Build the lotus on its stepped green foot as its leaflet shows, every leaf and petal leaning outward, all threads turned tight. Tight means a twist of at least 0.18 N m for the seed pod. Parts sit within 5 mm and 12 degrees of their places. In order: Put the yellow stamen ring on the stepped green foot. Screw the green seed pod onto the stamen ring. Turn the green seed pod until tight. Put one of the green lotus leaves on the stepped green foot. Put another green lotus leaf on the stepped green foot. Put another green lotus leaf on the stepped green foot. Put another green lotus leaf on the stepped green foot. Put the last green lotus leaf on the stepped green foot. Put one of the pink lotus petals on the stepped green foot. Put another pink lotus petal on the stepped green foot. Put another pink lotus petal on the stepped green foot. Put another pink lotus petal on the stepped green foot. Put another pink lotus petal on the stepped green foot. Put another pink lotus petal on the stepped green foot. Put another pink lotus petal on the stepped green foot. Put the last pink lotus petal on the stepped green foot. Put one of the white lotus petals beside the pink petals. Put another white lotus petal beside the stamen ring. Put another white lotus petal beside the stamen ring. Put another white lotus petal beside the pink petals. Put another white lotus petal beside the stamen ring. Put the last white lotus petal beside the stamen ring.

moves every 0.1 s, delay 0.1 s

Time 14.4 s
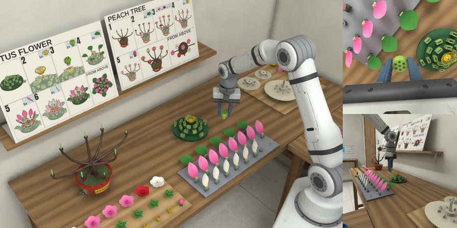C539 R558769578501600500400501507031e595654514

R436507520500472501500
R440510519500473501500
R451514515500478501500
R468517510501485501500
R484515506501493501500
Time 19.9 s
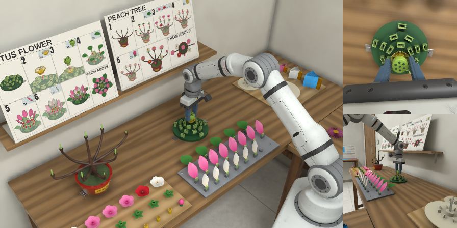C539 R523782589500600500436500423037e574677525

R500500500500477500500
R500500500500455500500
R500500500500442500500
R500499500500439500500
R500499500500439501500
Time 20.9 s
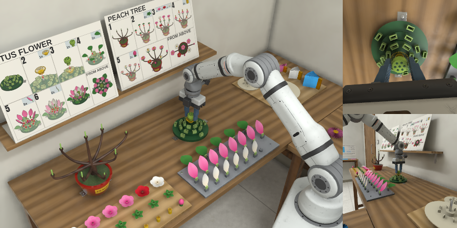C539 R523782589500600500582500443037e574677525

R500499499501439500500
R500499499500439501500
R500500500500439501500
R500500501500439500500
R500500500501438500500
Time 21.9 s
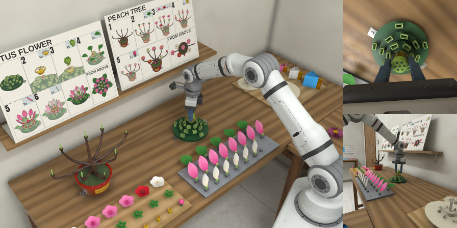C539 R523782589500600500507500600037e574677525

R500500500500439500500
R500500500500439500500
R500500500500439500500
R501499500500438501500
R500500500500438501500
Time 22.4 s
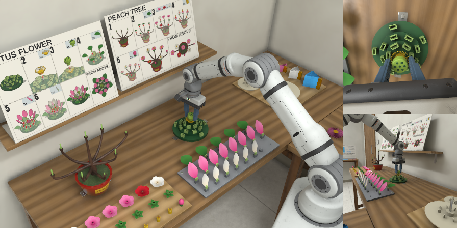C539 R523782589500600500424500564037e574677525

R500500500500439500500
R500500499501439500500
R500499499500443500500
R501499500500462500500
R500500501500484500500
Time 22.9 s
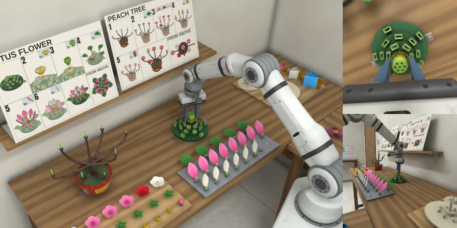C539 R523781588500600500409500459037e574677525

hold
hold
hold
R500499499500500500493
hold
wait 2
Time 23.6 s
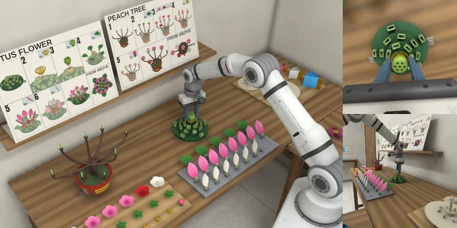C539 R523781589500600500411500453037e574677525

R500500500500500500493
hold
R500500500500500500493
R500500500500500500504
R500500500500513500500
R500500500500535500500
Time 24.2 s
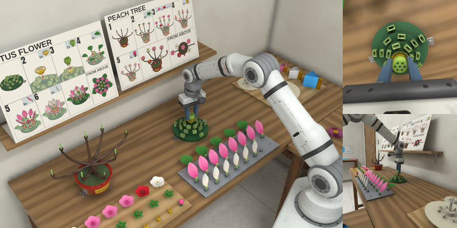C539 R523781589500600500411500453030e574677525

R500500500500553500500
R500500500500560500500
R500500500500561500500
R500500500500561500500
R501500500500561500500
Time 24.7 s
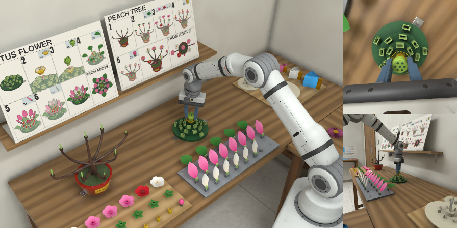C539 R523781589500600500403500523030e574677525

R501500500500562500500
R501500500499562500500
R501501500499561500500
R501501500499561500500
R501501500499561499500
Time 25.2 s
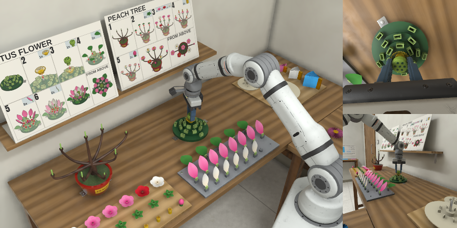C539 R523782589499600500482500598030e574677525

R501501499499562499500
R501501499499562500500
R501501499499561500500
R501501499499561500500
R501501499499561500500
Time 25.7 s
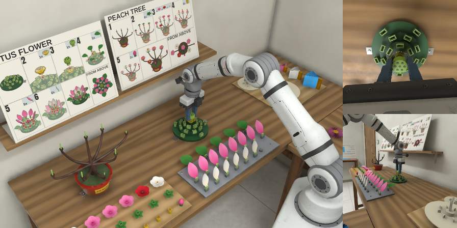C539 R523782589500600501576500564030e574677525

R501501499499562500500
R501501499499562500500
R500501499499562500500
R500501499499561500500
R500501499499561500500
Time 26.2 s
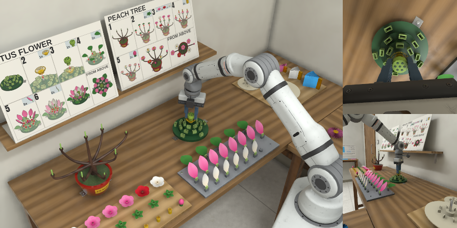C539 R523782589500600501597500475030e574677525

R500501499500561500500
R500501499500562500500
R500501499500561500500
R500501499500561500500
R500501499500561500500
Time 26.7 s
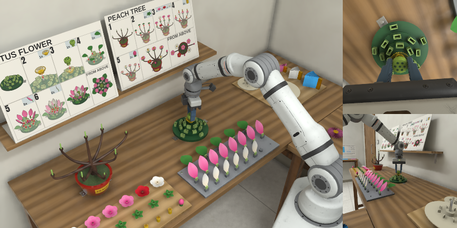C539 R523782589500600500526500404030e574677525

R500501500499562500500
R500501500499549500500
R500501500500527500500
hold
hold
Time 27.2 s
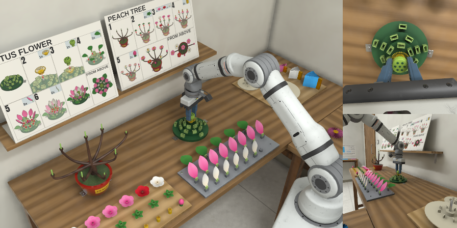C539 R523782589500600500436500423030e574677525

hold
R500501500500499500510
R500501500500499500507
hold
hold
R500499500500487500500
